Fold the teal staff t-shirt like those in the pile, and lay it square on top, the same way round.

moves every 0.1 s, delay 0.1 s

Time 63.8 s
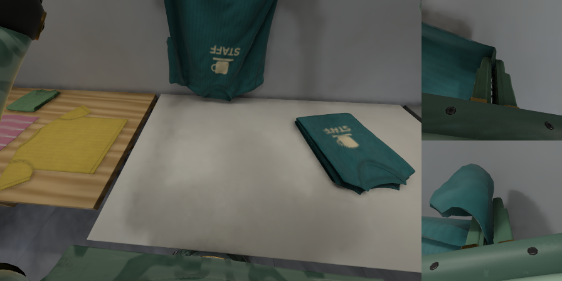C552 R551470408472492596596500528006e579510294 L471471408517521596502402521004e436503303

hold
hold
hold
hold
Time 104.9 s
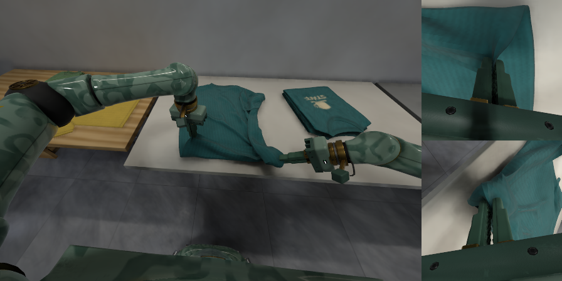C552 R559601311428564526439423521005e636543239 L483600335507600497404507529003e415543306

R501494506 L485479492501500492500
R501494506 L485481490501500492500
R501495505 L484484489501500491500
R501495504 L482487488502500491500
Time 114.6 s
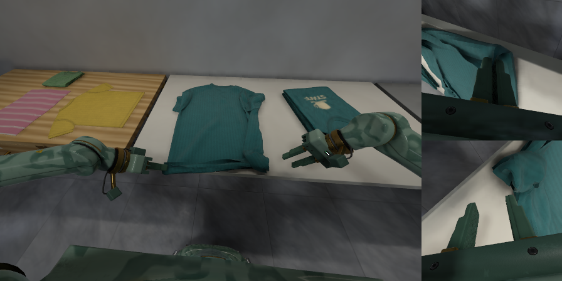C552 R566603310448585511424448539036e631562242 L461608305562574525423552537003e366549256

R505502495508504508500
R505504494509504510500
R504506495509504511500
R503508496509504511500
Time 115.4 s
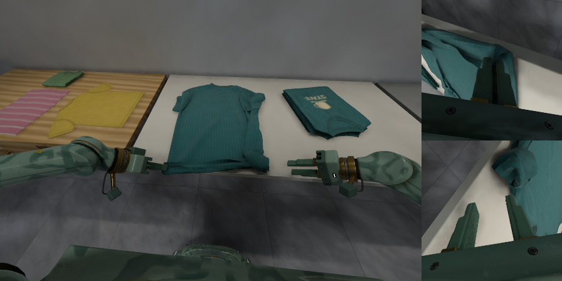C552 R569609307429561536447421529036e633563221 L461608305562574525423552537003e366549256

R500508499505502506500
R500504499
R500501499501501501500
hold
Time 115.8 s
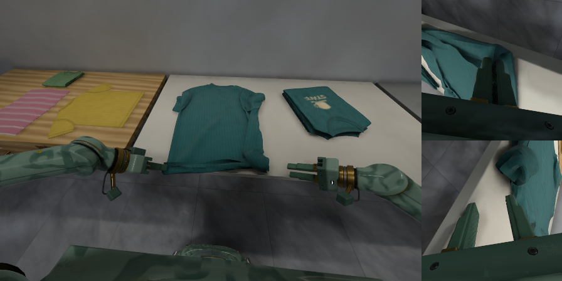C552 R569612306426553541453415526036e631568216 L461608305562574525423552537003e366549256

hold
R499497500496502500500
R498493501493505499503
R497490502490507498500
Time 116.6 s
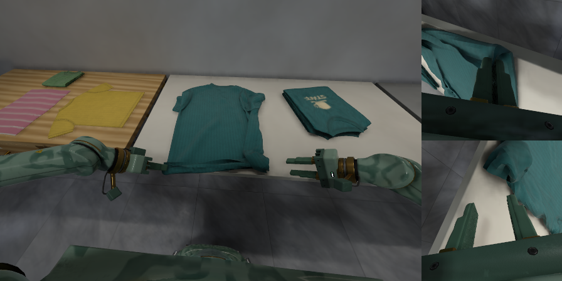C552 R567607307435565539457426552039e634560220 L461608305562574525423552537003e366549256

R496492502485511498504
R496494501486511498500
R496496501486510497500
R495497502485510498500 L500499499500500499500
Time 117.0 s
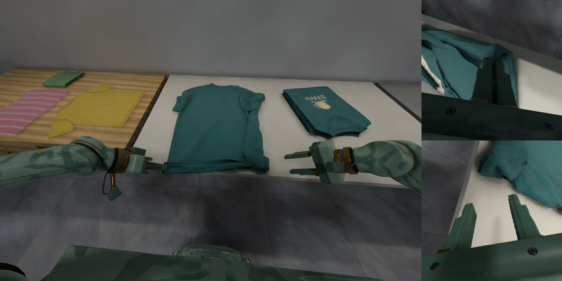C552 R566604308444576534464441573043e634560226 L461608305562574525423552537003e366549256

R494498502485510499500
R494500501485510501500 L500500500
R494501501486509504503
R494501501486509506500
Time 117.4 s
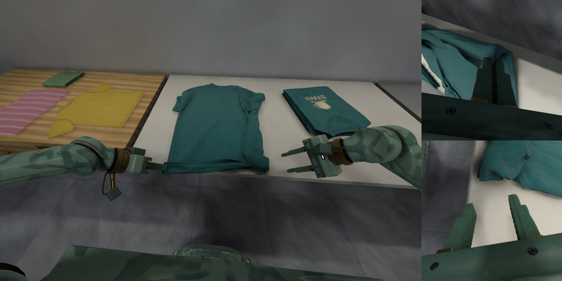C552 R564603309448582524477460589043e631565234 L461608305562574525423552537003e366549256

R493502501485509506500
R493503501485509505500
R493504501486510505500
R493506501486510505500
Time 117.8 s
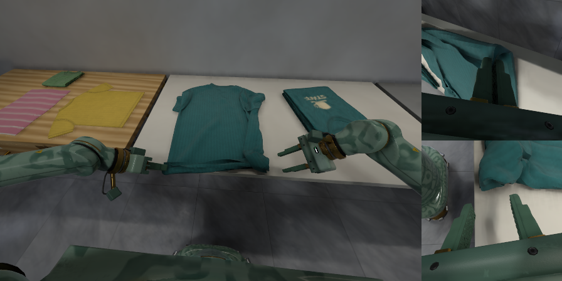C552 R561605309444582513493479598046e628569239 L461608305562574525423552537003e366549256

R494507502486509505500
R495506502489507504500
R496504501492505503500
R498502500496503502500
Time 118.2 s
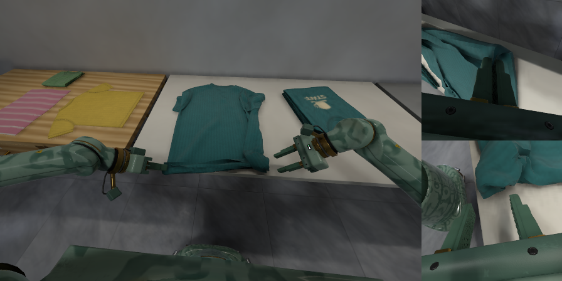C552 R558607310439579505506498600046e625573243 L461608305562574525423552537003e366549256

hold
hold
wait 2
R496504500500500500503
R492509500
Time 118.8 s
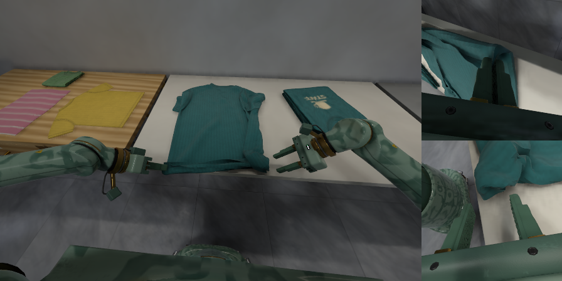C552 R558608310439579505508500600046e625573244 L461608305562574525423552537003e366549256

R488514501
R486517502
R487515501e490513503
R490511500
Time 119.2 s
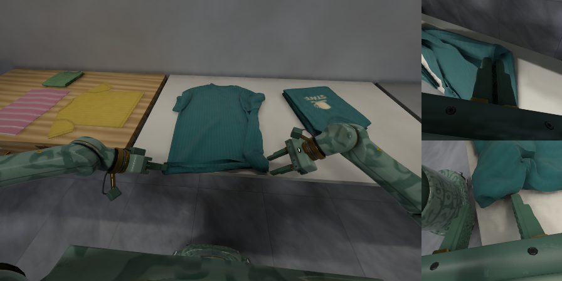C552 R553614311438579504508500600049e622577245 L461608305562574525423552537003e366549256

R495506500
hold
hold
hold
R500499500500500500481
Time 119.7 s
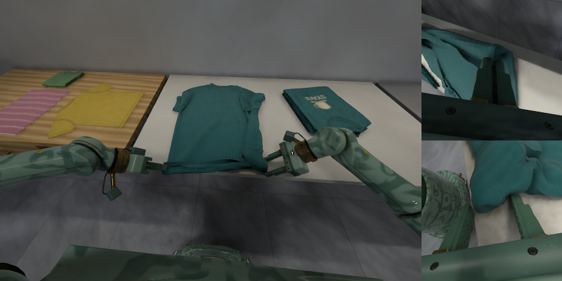C552 R551617311438579505508500600049e620580245 L461608305562574525423552537003e366549256

hold
hold
R500500499
R500500499500500500490
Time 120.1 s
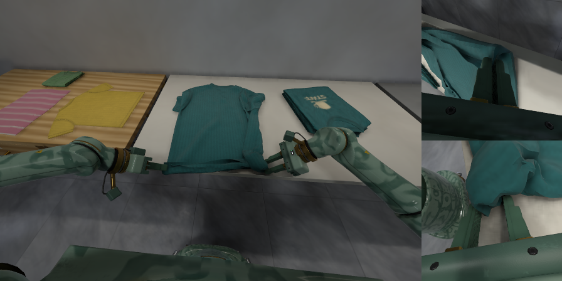C552 R551617311438579505508500600030e620580246 L461608305562574525423552537003e366549256

R500500500500500500490
R500499500500500500495
hold
hold
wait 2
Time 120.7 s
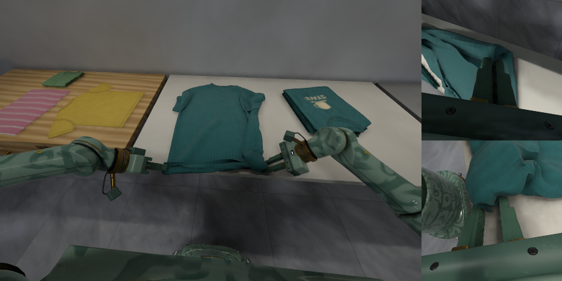C552 R551617311438579505508500600020e620580246 L461608305562574525423552537003e366549256

hold
R500500499500500500493
R500500499500500500493
R500500500500500500495
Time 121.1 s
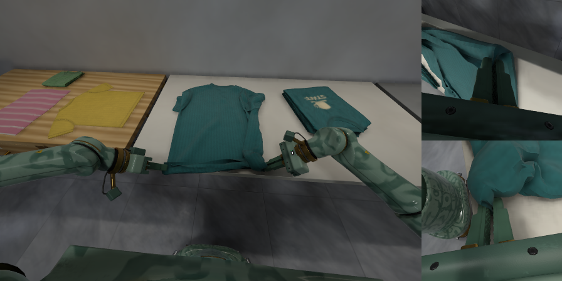C552 R551617311438579505508500600007e620580246 L461608305562574525423552537003e366549256

hold
hold
hold
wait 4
R502497499
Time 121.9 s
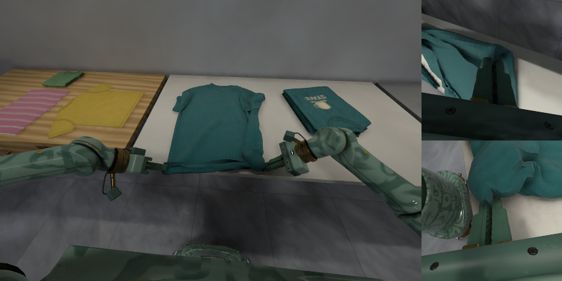C552 R551617311438579505508500600004e620580246 L461608305562574525423552537003e366549256

R504493498
R506490498
R507488498
R508486497
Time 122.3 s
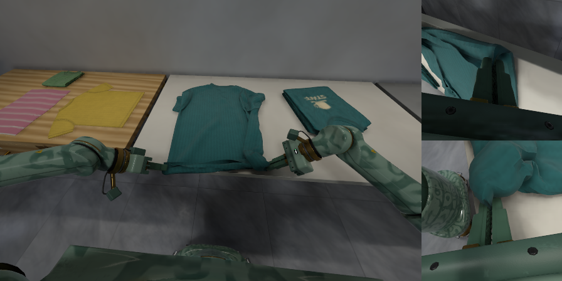C552 R553614311438579505508500600004e621578245 L461608305562574525423552537003e366549256

R508486497
R506489498
R505492499
hold
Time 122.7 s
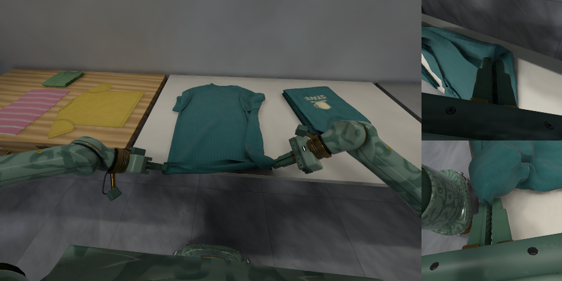C552 R556609310439579505508500600004e624575244 L461608305562574525423552537003e366549256

R501498499
hold
hold
hold
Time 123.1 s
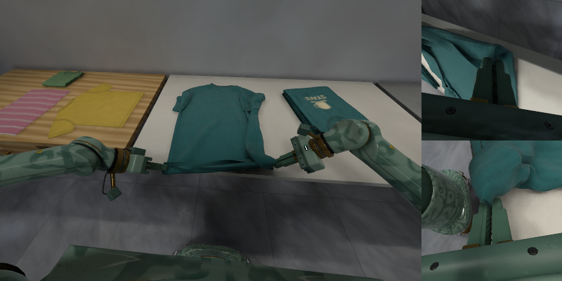C552 R556608310438579505508500600004e624574244 L461608305562574525423552537003e366549256

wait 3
R501496499501500503500 L499495500
R502492499501500506500 L499491502
R503487498501500509500 L498487504
R504484499501500512500 L497483505
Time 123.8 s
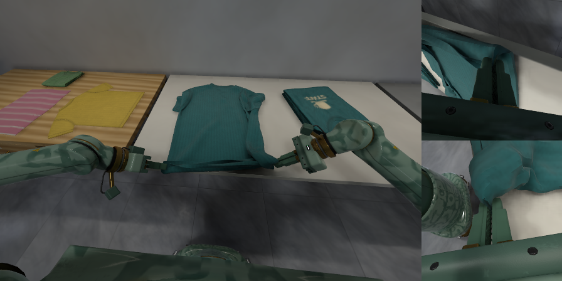C552 R557606309435576505508500600004e625574242 L461606305562574525423552537003e366548255

R504483498501500513500 L497481506
R504483498501500513500 L497482506
R503485498501500510500 L497485505
R503489499500500507500 L498490503
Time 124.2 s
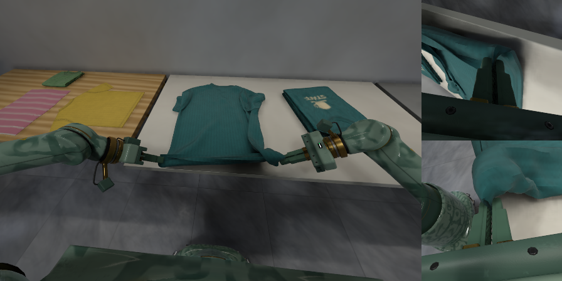C552 R558599309423563506508500600004e626574238 L460598308562574525423552537003e365545255

R502494499500500504500 L499495501
hold
R500499500
hold
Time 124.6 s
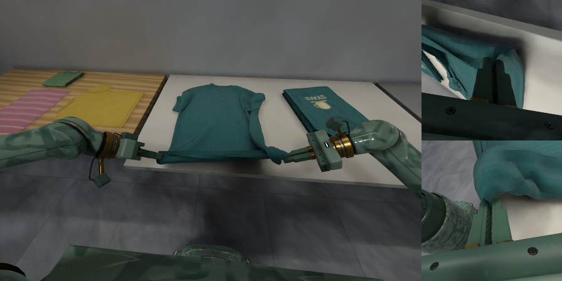C552 R559596308418557506508500600004e626574236 L459596308562574525423552537003e365544255

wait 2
R502500499
R504500498e499502497
R506500497e501500495
R507500496
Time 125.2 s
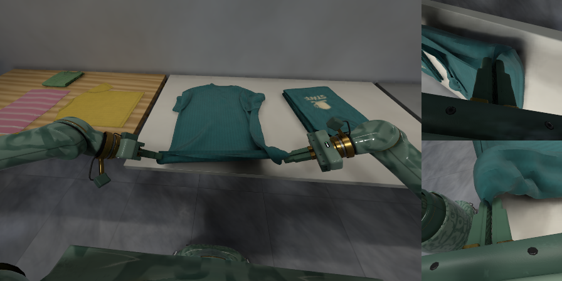C552 R560597308418558507508500600004e626574236 L459596308562574525423552537003e365544255

R507499496
R505499497
R503499498
hold
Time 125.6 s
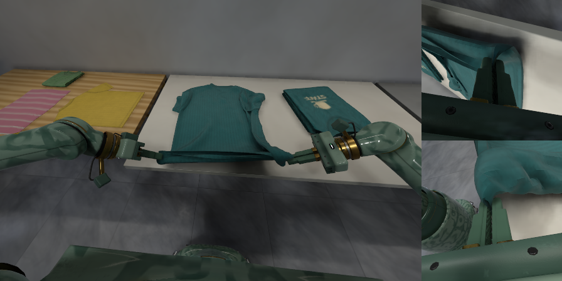C552 R562597307418558507508500600004e627573234 L459596308563574525423552537003e365544255

hold
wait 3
R502500499
R504500498
R507499497
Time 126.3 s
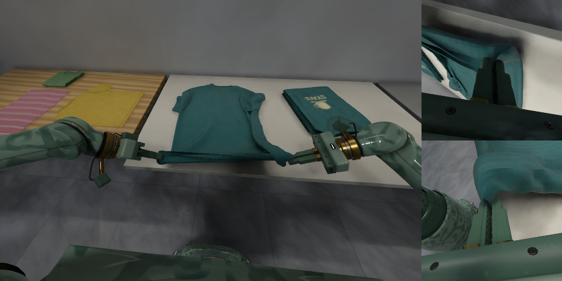C552 R562597307418558506508500600004e628573234 L459596308563574525423552537003e365544255

R509499497
R508499497
R506499498
hold
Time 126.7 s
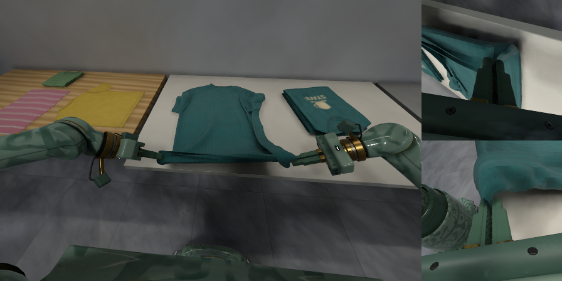C552 R565597306418557506508500600004e629571232 L459596308563574525423552538003e365544255

R502500499
hold
hold
hold
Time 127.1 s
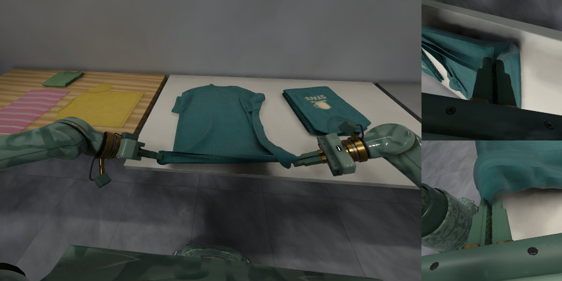C552 R566597305418557506508500600004e629571232 L460596308563574525424552538003e365544255

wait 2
R500497502497500502500 L499498501500502498500
R499495503494501505500 L499496503501503494500
R498493505491502507500 L499493505503505490500
R497491506488503509500 L499492506504506487500
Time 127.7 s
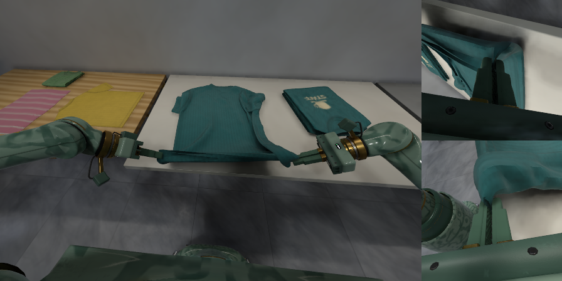C552 R565596306416554504509507599004e628572233 L460595309568570523428557540003e365544254

R496490507487503510500 L499491507504507486500
R496491507487503510500 L499491508505507486500
R496491507487503510500 L499491507505507486500
R496491506486503511500 L499491506504506485500
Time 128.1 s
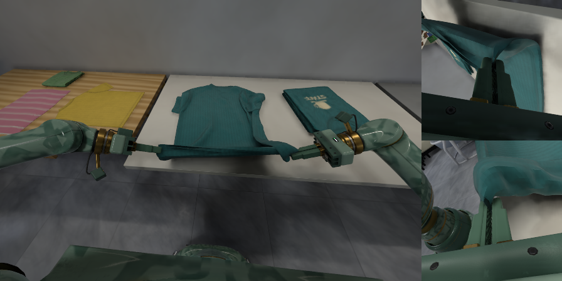C552 R563592309409541498510526596004e625575238 L460591312583553520445567551003e364544252

R497492505486503510500 L499492505504506485500
R498493504487503510500 L500493504505507486500
R498495503489503509500 L501494502504507487500e503518500
R499496502490502508500 L502495501503505489500e505528496
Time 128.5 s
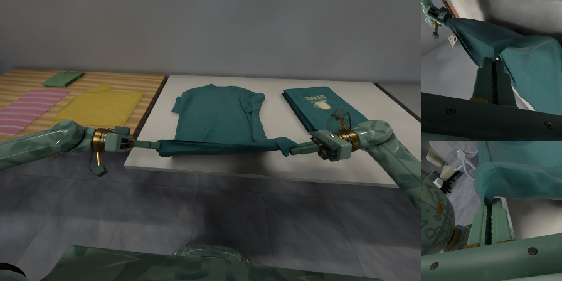C552 R562589311404527495509546588004e623578241 L460588315593533514466572560003e365547253

R500496501491502507500 L500496500503504491500e505532491
R499497501489502505500 L499497500506503493500e505527491
R500498500486501504500 L499498500509502495500
R500499499484500502500 L500499500511501497500e504516493
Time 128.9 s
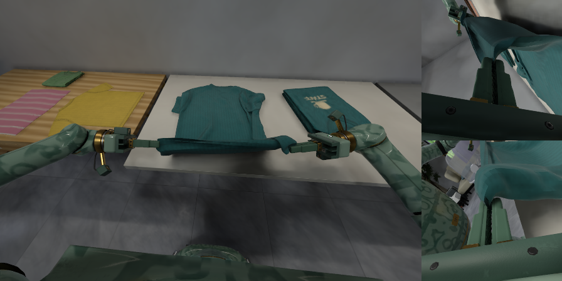C552 R561588312402517495506560579004e621580242 L460587315597520510478571566003e367559250

R500499499483500502500 L500499500512501498500e504517491
R500498500483500502500 L500499500512501498500e505517491
R500499500483500501500 L500499500512500499500e505516491
R501500499483500501500 L500499500512500499500e506518490
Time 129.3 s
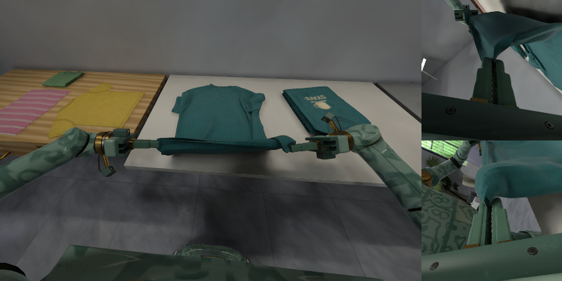C552 R561587312401513491504579562004e620581244 L460586315598515513481559578003e369566247

R501499499483500501500 L500499499512500499500e508520490
R500499500484500501500 L500499499512500499500e510521489
R500499499484500501500 L500499500512500499500e512522490
R501499499483501502500 L500500500513501499500e513522491
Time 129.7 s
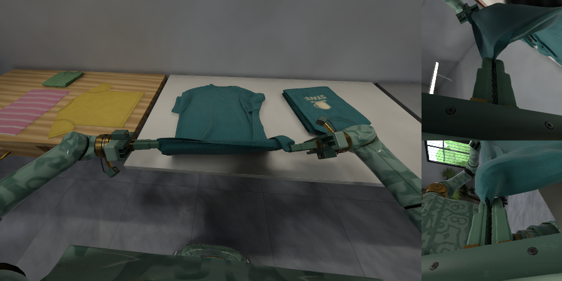C552 R561587312401509488503591540004e619581246 L460586315598511516481544588003e372574242

R501499500483501502500 L500500500513501499500
R500500500483500501500 L500499499512500499500
R500499500483500501500 L499499499512500499500
R501499499483500501500 L500500499512500499500
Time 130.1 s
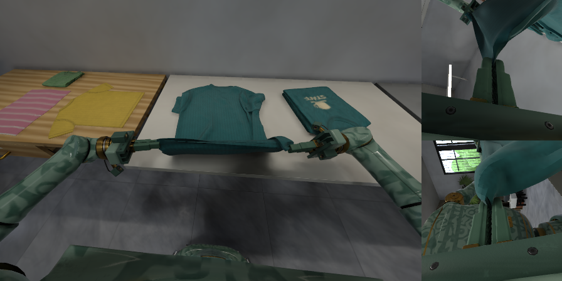C552 R561587312401503487501599516004e619581246 L460586315598507517482527594003e377582239

R501500499484500501500 L500500500512500499500
R501500500484500502500e497505500 L500500500513500499500
R500500500483500502500 L499500499513500499500
R500500500483500501500 L500500499512500499500
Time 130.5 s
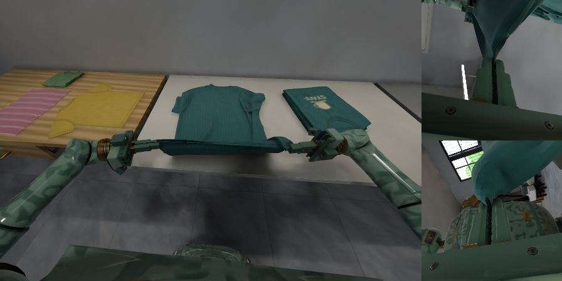C552 R561587312401498487499600491004e618582247 L460586315598502518482509598003e380587237

R501500500484500501500 L500500499512500499500
R501501500486500501500 L500501498510500499500
R500501500490500501500 L500500499507500499500
R500500499495500501500 L499499499504500500500
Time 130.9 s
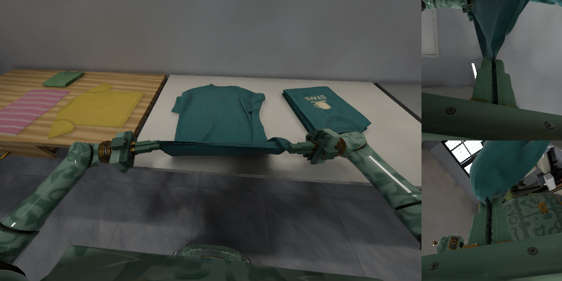C552 R561587312401494487498595469004e617582247 L460587315598498519481494598003e384591235

R501500499498500500500
L500500499
L500500500
hold
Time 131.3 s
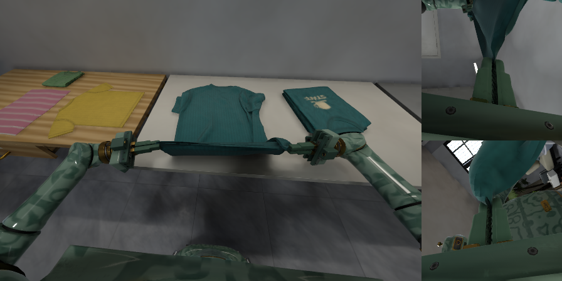C552 R562588312401493488498594466004e617583247 L460587315598498518481492598003e385592235

R500499500
hold
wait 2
R501500500496500501500
R501499499492500501500
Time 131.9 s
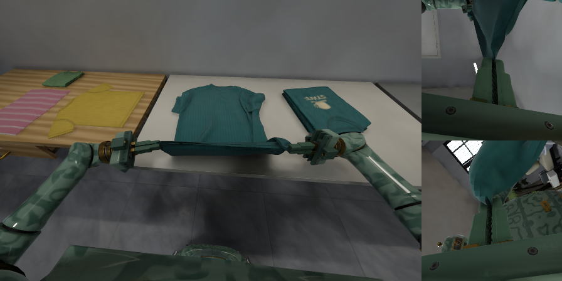C552 R561587312401493488498594466004e617583247 L460587315598498518481492598003e385592235

R501499499488500501500
R501498500485500501500
R501499500483500501500
R501499500483501501500
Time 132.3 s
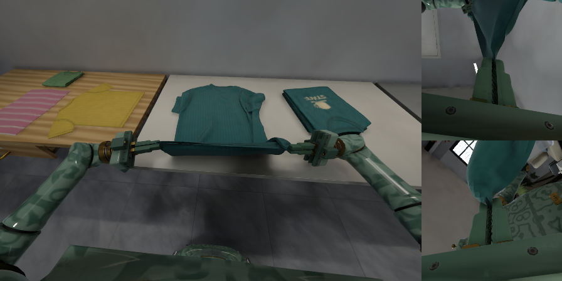C552 R562587312401490489496587451004e617583246 L460587315598498518481492598003e385592235

R501498499484501501500
R501498499484500502500
R501499500483500502500
R501499500483500502500
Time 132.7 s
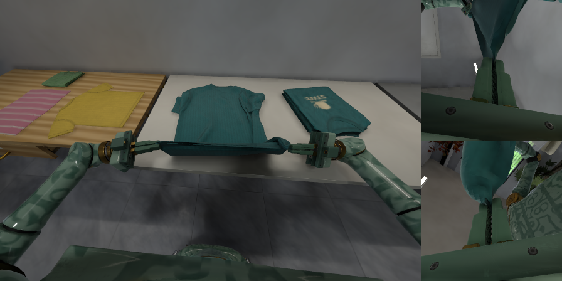C552 R562587312401486492495572431004e618583244 L460587315598498518481492598003e385592235

R501499500483500501500
R502499500483500501500
R502499500484500501500
R501499499484500501500
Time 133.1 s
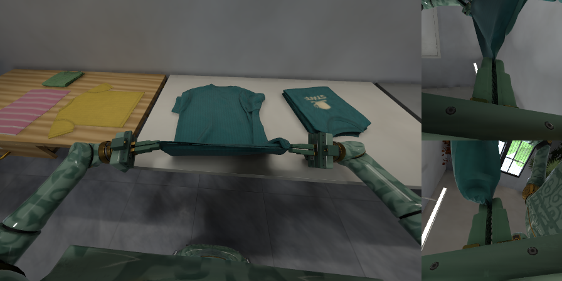C552 R562586312402482497494552415004e619583243 L460587315598498518481492598003e385592235

R501499499483500502500
R501499500483500502500
R502499500483500501500
R502499500483500501500
